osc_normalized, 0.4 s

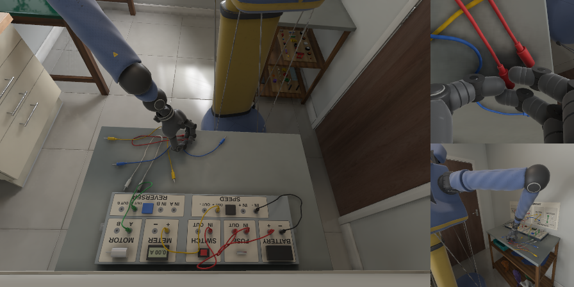R 491 -436 17, 10 36 -93, -78 61 16, 0, tips 0 -8 158, 15 16 160, -15 2 159. Base. Camera 961 -482 793, -49 17 -86, 21 97 8

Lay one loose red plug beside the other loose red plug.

[0.001, 0.000, -0.048, 0.000, 0.000, 0.000, 1.00, 0.000, 0.000, 0.000, 0.000, 0.000, 0.000, 0.000, 0.000, 0.000, 0.000, 0.000, 0.000]
